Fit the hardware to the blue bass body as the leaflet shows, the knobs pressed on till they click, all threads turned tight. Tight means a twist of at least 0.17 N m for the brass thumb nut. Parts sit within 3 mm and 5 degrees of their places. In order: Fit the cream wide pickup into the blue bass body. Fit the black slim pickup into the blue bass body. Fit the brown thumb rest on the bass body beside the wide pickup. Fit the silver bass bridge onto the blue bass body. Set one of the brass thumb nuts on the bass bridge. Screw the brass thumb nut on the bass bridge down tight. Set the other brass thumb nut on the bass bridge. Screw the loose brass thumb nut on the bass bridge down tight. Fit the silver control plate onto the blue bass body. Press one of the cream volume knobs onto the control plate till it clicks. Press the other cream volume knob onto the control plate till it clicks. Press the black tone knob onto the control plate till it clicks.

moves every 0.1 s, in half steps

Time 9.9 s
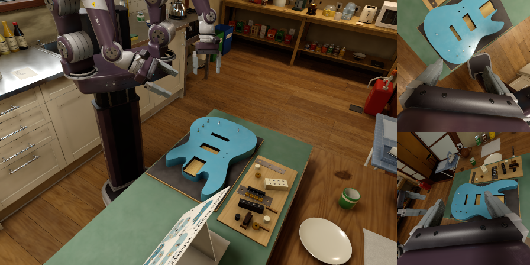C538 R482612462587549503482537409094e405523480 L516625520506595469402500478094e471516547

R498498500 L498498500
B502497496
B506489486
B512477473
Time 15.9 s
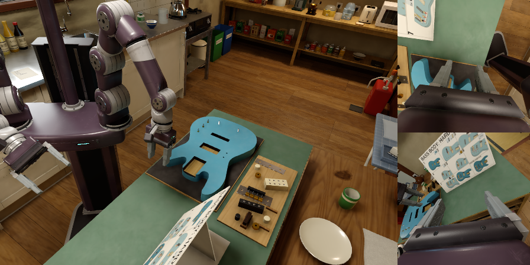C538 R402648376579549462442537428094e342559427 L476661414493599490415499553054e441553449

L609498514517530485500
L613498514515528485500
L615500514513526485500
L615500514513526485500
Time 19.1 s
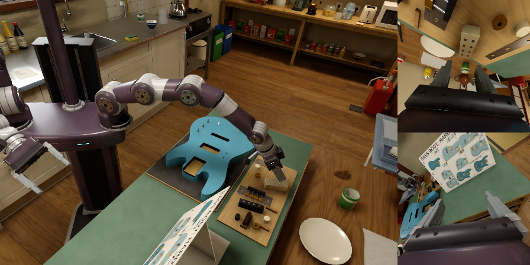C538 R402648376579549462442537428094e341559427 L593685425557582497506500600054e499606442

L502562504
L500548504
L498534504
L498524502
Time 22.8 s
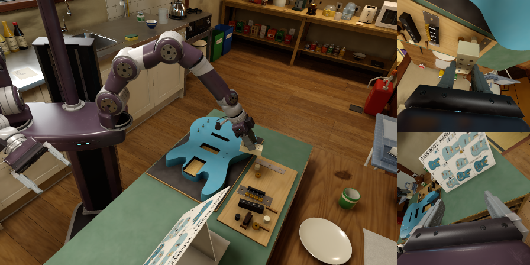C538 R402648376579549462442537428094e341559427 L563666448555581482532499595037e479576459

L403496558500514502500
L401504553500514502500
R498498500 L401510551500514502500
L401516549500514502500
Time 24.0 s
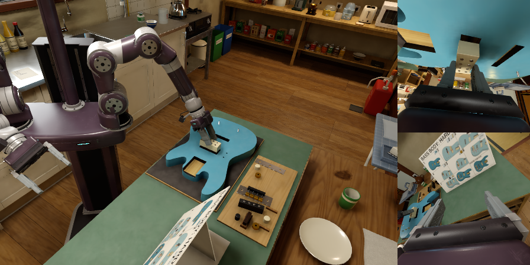C538 R402648376579549462442537428094e342559427 L526681467549582470552500585037e458578472

hold
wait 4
L498498498
hold
hold
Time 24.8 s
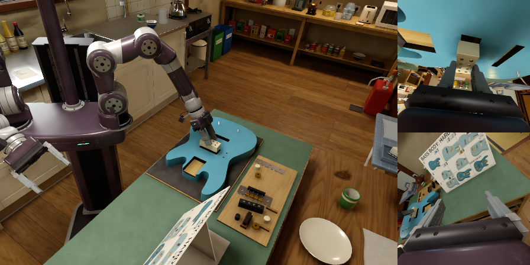C538 R402648376579549462442537428094e341559427 L526681467549582470552500585037e458578472

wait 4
L498500502
L498504502500500498500
L500506502
L500506504500500498500
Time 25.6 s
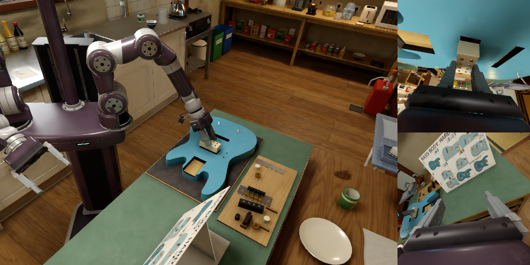C538 R402648376579549462442537428094e341559427 L526682467549582470552499585037e458579472

L498508504
L498508502500500498500
L498506500
L496506500
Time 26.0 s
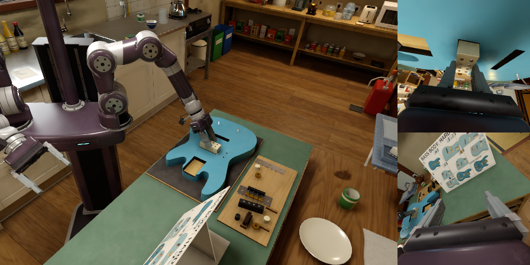C538 R402648376579549462442537428094e341559427 L526684468550581470552499585037e459581472

L496508500
L498506500
L498506500
L498508500
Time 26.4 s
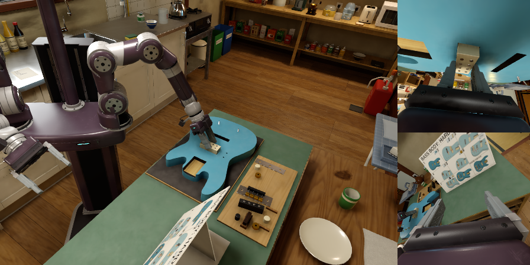C538 R402648376579549462442537428094e341559427 L526687468550581470552499585037e459583473

L498508500
L498506500
L496506500
hold
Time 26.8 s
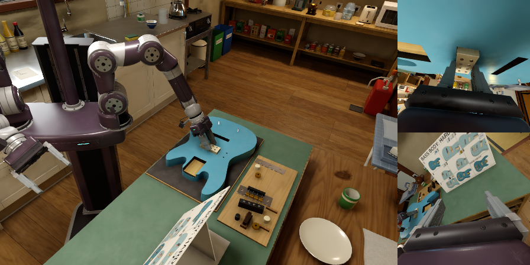C538 R402648376579549462442537428094e341559427 L526689468550581470552499585037e460584473

L498496500
hold
hold
hold
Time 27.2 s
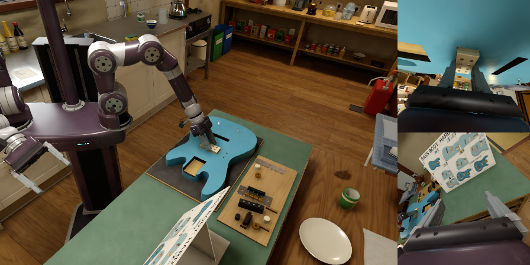C538 R402648376579549462442537428094e341559427 L526689468550581470552499585037e460584473

hold
hold
L498498500500500500510
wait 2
L496498500
L496496500
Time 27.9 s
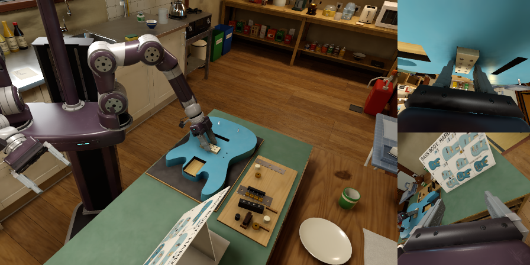C538 R402648376579549462442537428094e342559427 L526689468550581470552499585047e460584473

L498478500
L500458498
L509446493
L522442484500498500500
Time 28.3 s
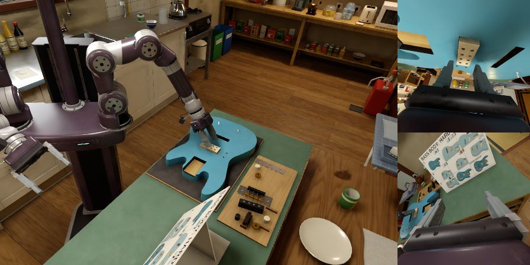C538 R402648376579549462442537428094e342559427 L527681467550581471552499585047e458579472

L541442467500496502500
L558442453500494502488
L567446444
L568450438500496500500
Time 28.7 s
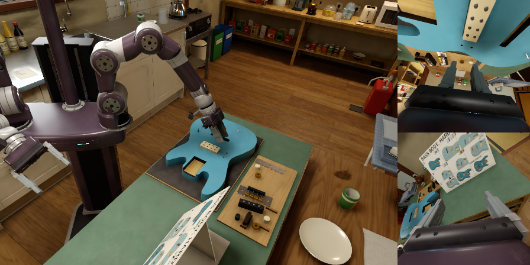C538 R402648376579549462442537428094e341559427 L536671460550582472549499587035e462572467

L568456432500496500500
L567460428500496500500
L565466423500496500500
L562474417500496500500
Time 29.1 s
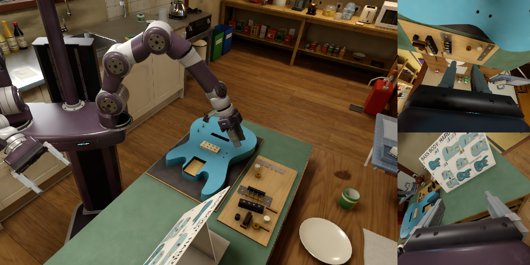C538 R402648376579549462442537428094e341559427 L553661443550583475546499589035e471569459

L558486413500496500500
L552496408500496500500
L543510405500494500500
L530526406500494500500
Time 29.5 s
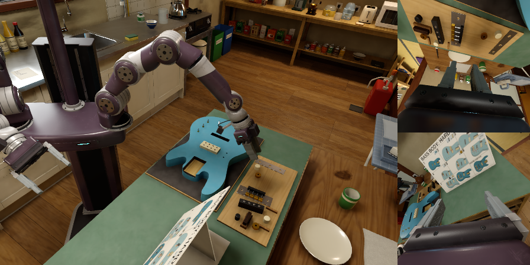C538 R402648376579549462442537428094e341559427 L565661423549584478543499591035e480574449

L518542409500494500500
L506554414500494500500
L491568425500494500500
L481576438500494502500
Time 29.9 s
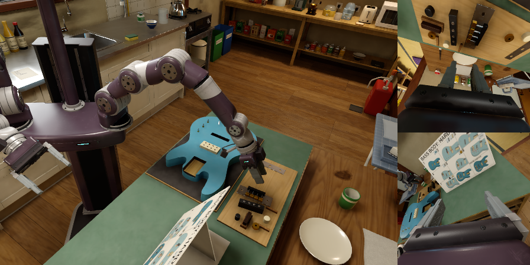C538 R402648375579549462442537428094e341559427 L567673405549585481538499592035e485584437

L478576454500494502500
L478570472
L485554489500498500500
L492538499
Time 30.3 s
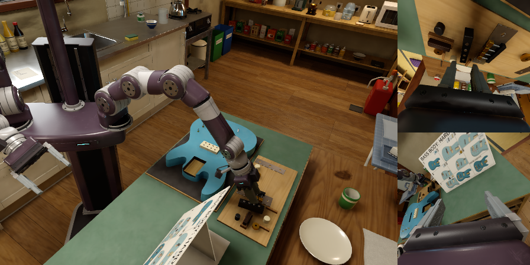C538 R402648375579549462442537428094e341559427 L564688397549585483535499594035e488593430

L496518502
L496506504
hold
hold
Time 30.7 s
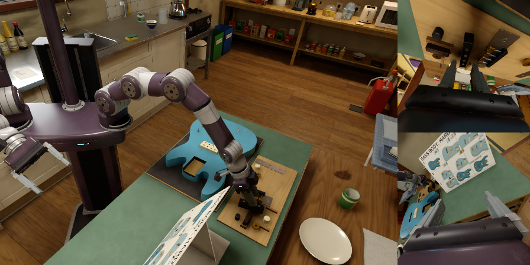C538 R402648375579549462442537428094e341559427 L563691397549585483535499594035e488595430

hold
hold
hold
L498496504
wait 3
L498510502498498500500
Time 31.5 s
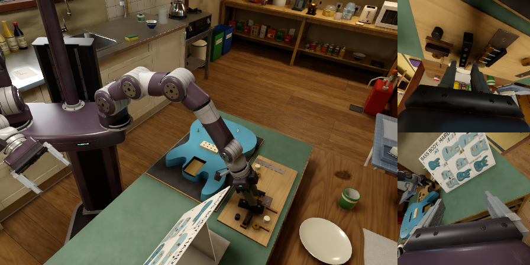C538 R402648375579549462442537428094e341559427 L563690398549585483535499594035e488595430

L498522500
L498526500
L496520502
L496512502
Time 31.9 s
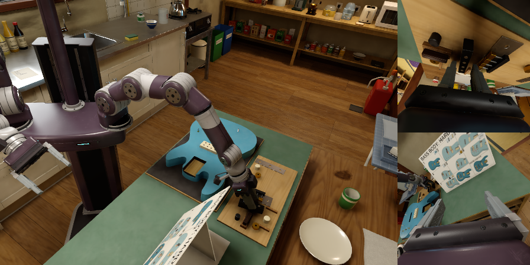C538 R402648375579549462442537428094e341559427 L563695397549585482534500594035e489598430

hold
hold
hold
L498498502500500500465
hold
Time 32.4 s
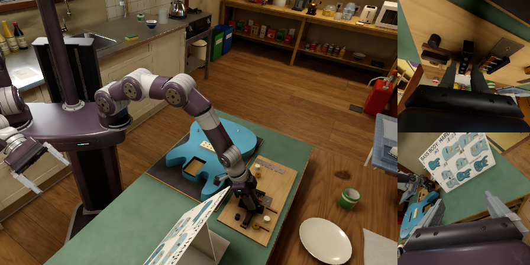C538 R402648375579549462442537428094e341559427 L563696397549585482534500594024e490599429

hold
hold
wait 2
L498474502
L498450502
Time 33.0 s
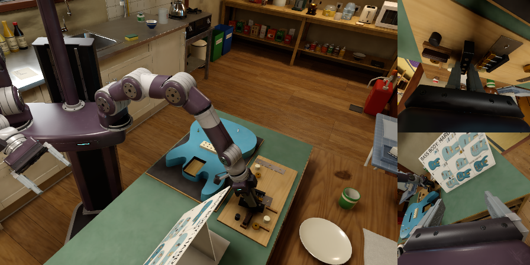C538 R402648375579549462442537428094e341559427 L563695397549585482534500594018e489598430

L500432504
L505426512500502500500
L519428540500504500500
L530436565500506500500
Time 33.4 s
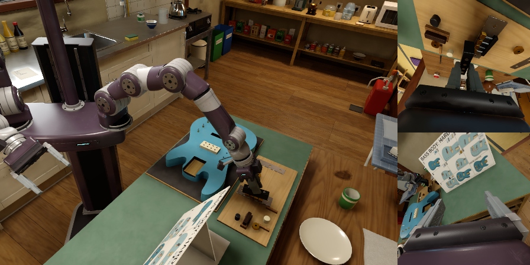C538 R402648375579549462442537428094e341559427 L566679403549585481536500593018e487588434

L531446585500506500500
L524456596500506500500
L515462604500506498500
L503468605500506500500
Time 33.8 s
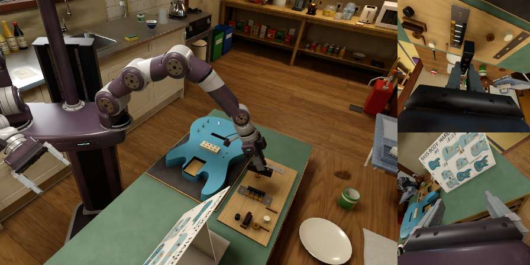C538 R402648376579549462442537428094e341559427 L571670424548585479541500591018e487582446

L493474606500506500500
L485480607
L475486606502504500500
L467490605502506500500
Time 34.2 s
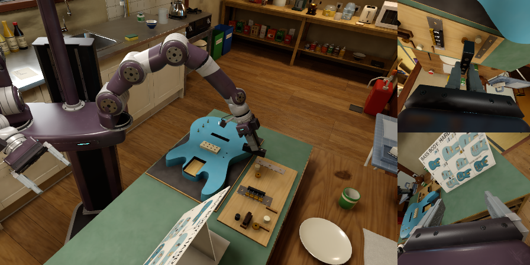C538 R402648376579549462442537428094e341559427 L567666447548585477544500590018e484577459

L459496603
L453498598502504500500
L445504596502506502500
L440508593
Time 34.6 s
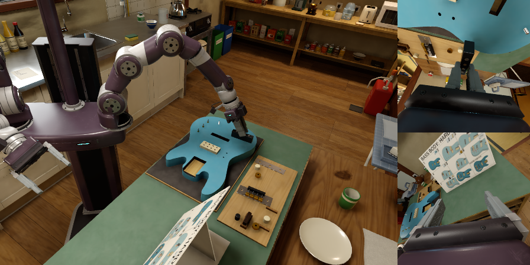C538 R402648376579549462442537428094e341559427 L557667468547585475547500588018e478574470

L434514589500504502500
L432518582500506500500e478496546
L433526574502506500500e482500545
L438534563502506502500e489508537
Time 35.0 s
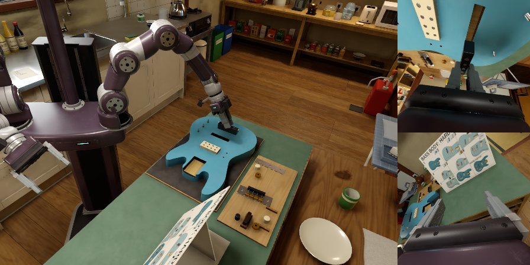C538 R402648376579549462442537427094e342559427 L545670484547585474550499587018e472573480

L456542540e499518530
L476546518502504502500
L490544505
L494534499
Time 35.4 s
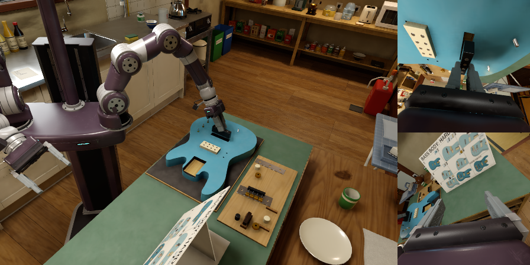C538 R402648376579549462442537428094e341559427 L539681489545585473553499585018e473578485

L496516498
L496502498
hold
hold
hold
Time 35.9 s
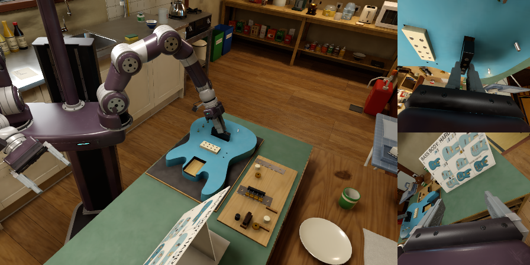C538 R402648376579549462442537428094e341559427 L539682489545585473552499585018e474579485

hold
hold
L498498498
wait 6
L498500500
L498504500498500498500
L496508500
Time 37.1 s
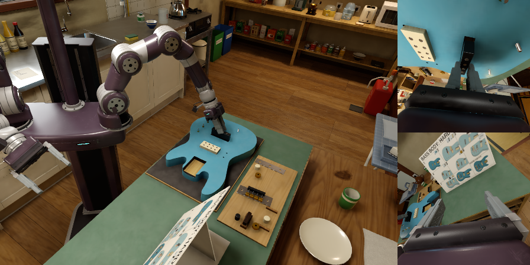C538 R402648376579549462442537428094e341559427 L539683489545585473552500585018e474580486

L496508500
L498508500
L498508498
L498508498
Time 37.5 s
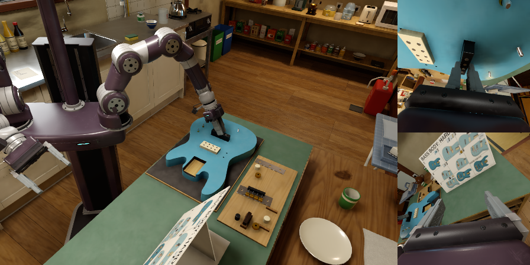C538 R402648376579549462442537428094e341559427 L539685489545585472552500585018e475581486

L498508500
L498508500
L498508498
L498506498
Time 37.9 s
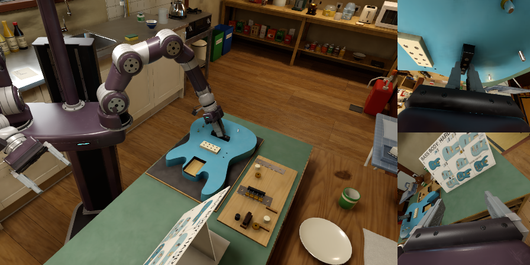C538 R402648376579549462442537428094e341559427 L539688489545585472552500585018e476583487

L498506500
L498508500
hold
L498498498
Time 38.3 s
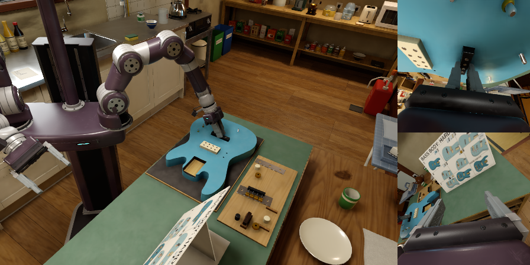C538 R402648376579549462442537428094e341559427 L539689489545585473552499585018e476584487

hold
hold
hold
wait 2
L498498500500500500510
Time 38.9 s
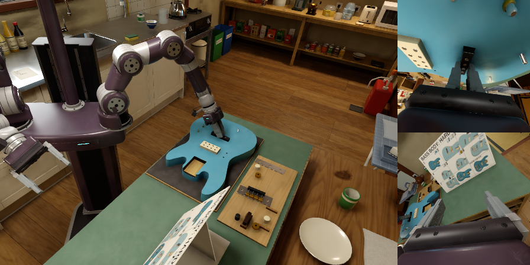C538 R402648376579549462442537428094e341559427 L539689489545585473552500585018e476584487

hold
hold
hold
L498492500
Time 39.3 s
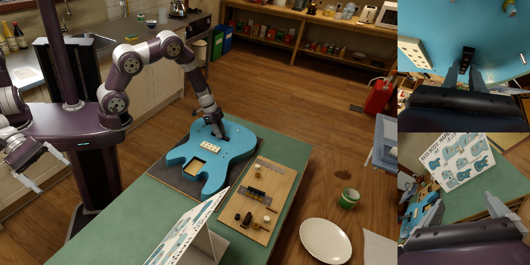C538 R402648376579549462442537428094e341559427 L539689489545585473552500585028e476584487

L498474500
L502456496
L512446483
L523446466
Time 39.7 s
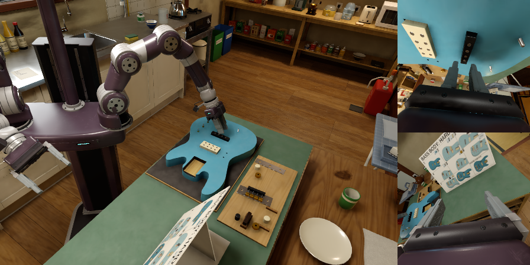C538 R402648376579549462442537428094e341559427 L541680487545585473552499585028e474579485

L539454443
L553464422500500500539
L556472411
L552476406
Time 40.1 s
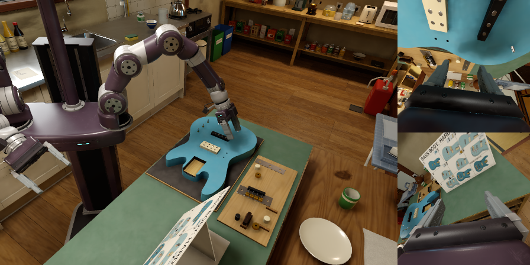C538 R402648376579549462442537428094e341559427 L550673473545585473552499585068e477575475

L547480404
L543486401
L539490399
L535492397
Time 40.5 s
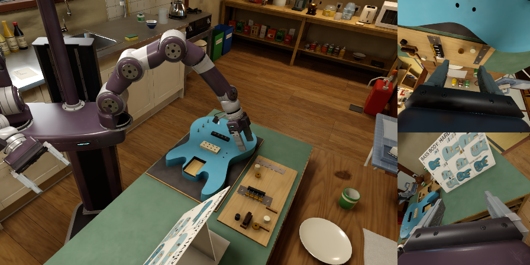C538 R402648376579549462442537428094e341559427 L561670448545585473552500585067e481576464

L529496394
L521500393
L516502391
L510506390
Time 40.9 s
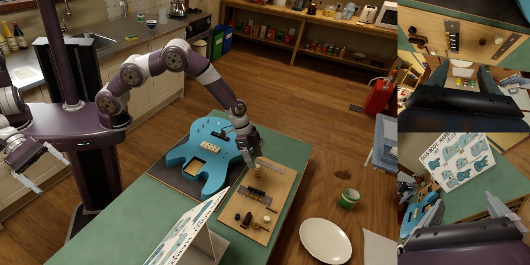C538 R402648376579549462442537428094e341559427 L566671428545585473552500585067e485579452

L504510392
L495516393
L487520394
L479526396
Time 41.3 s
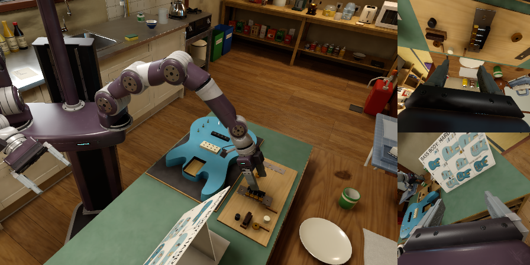C538 R402648375579549462442537428094e341559427 L565675402545585473552500585067e486584439

L471532401
L464540408
L464548427
L468552451
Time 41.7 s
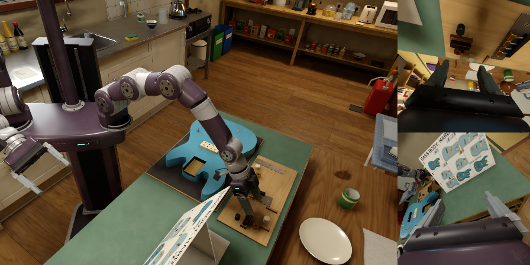C538 R402648375579549462442537428094e341559427 L559685384545585473552500585067e486591427

L480546476
L492536495
L498518502
hold
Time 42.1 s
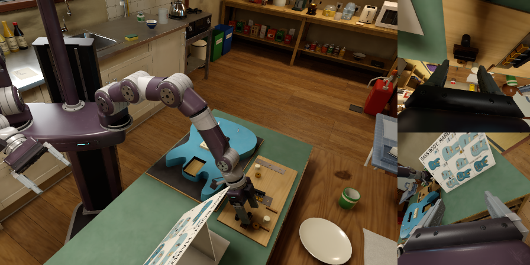C538 R402648375579549462442537428094e341559427 L557692382545585473552500585067e487596424

hold
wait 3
L498496504
hold
hold
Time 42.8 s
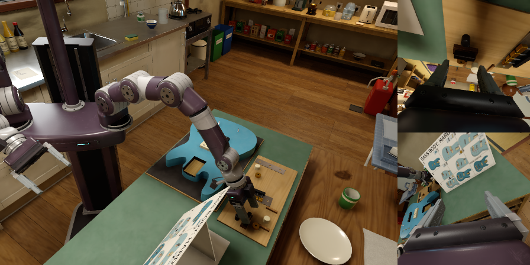C538 R402648375579549462442537428094e341559427 L557691382545585473552500585067e486596424

L496500502
L496510502
L496522502
L498526502
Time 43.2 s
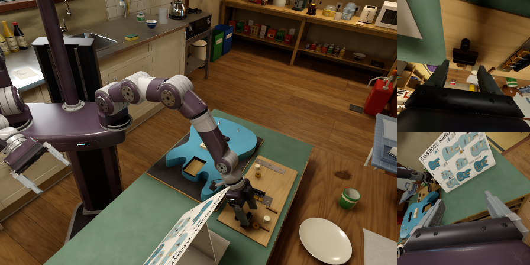C538 R402648375579549462442537428094e341559427 L557694382545585473552500585067e487597424

L498522502
L498512502
hold
hold
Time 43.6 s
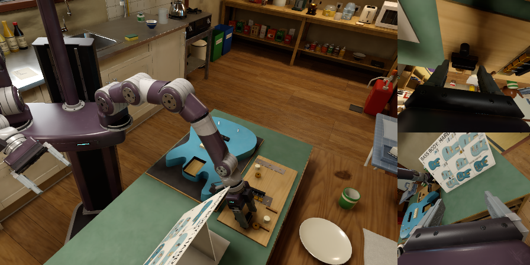C538 R402648375579549462442537428094e341559427 L557697382545585473552500585067e488600423

L496496502500500500460
L498496502500500500460
L498498502500500500460
L498498502500500500490
L498496502500500500490
L498496502500500500490
hold
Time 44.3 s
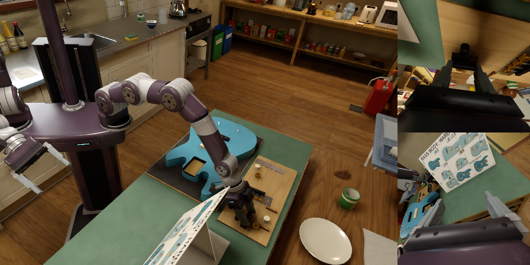C538 R402648375579549462442537428094e341559427 L557697382545585473552500585051e488600423

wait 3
L498476500
L500454502
L501434512
L504424526
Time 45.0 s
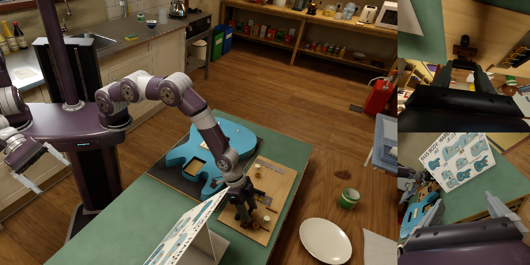C538 R402648375579549462442537428094e341559427 L557691383545585473552500585051e486594425

L506426551
L507432575
L504444591
L499452598
